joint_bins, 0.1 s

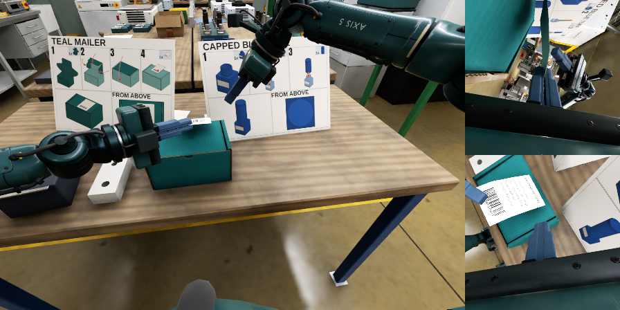R joints 105 31 -94 73 -60 68 -34, 582 -73 188, 15 54 -83, 96 -27 0, 0. L joints 88 54 -99 116 -31 -4 40, 508 34 167, 51 -85 -12, 25 2 97, 0. Torso joints 271. Base. Camera 113 -12 408, 75 -11 -65, -14 -99 0

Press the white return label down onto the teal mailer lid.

128 127 128 128 128 128 128 0 121 129 131 129 125 128 126 0 128 128 128 128
